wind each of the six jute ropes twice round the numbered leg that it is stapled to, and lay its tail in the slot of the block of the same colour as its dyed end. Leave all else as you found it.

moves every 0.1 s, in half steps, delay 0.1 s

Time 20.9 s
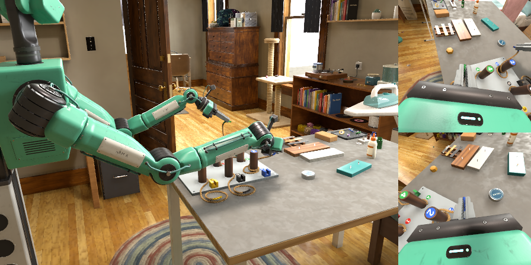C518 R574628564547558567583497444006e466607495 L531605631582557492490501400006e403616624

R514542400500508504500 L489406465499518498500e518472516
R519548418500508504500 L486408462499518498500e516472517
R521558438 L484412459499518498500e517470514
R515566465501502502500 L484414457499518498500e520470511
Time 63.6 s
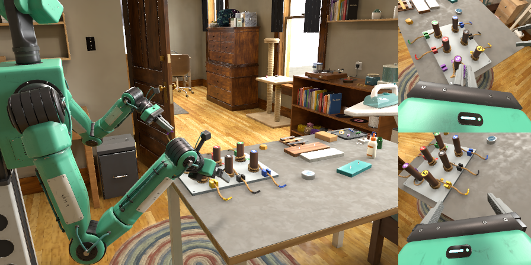C518 R505621504544565563582500443110e415646454 L466604580574563477470501405006e365624639

L559530416501496502500
L579530435501496502500
L594530455501496502500
L604530483
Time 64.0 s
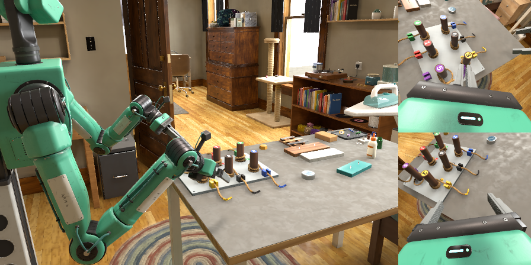C518 R505621503544565563582500443110e415646454 L480609564574564480473501404006e380630625

L605528511500496500500
L596528541498496501500
L585528566500496500500
L561528587500496500500
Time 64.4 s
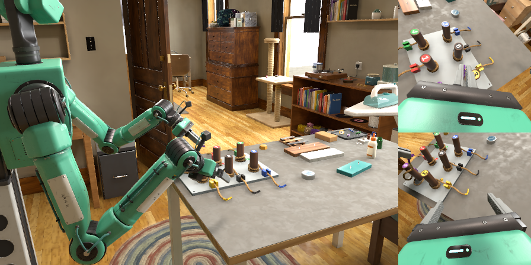C518 R505621503543565563582500443110e415646454 L501615567573565481475500403006e391627620

L537528602500496500500
L509528612500496500500
L483528607500496500500e443498549
L460530600501496502500e427502547
